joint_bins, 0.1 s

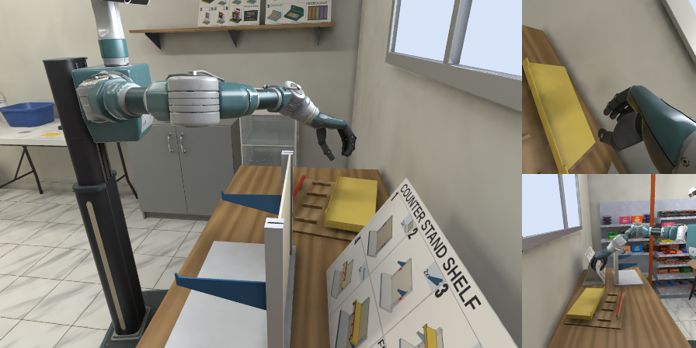R joints 97 42 -102 93 46 -57 53, 693 -147 224, 26 -20 -94, 95 22 22, 26, tips 15 26 124, 21 67 125, 4 68 126, -12 68 122, -27 70 109. Torso joints 708. Base. Camera 432 -1005 541, 3 92 -40, 100 -5 -3

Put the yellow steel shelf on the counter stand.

121 124 129 128 111 121 149 69 128 128 128 128 128 128 128 128 128 128 128 128 128 128 128 128 128 128 128
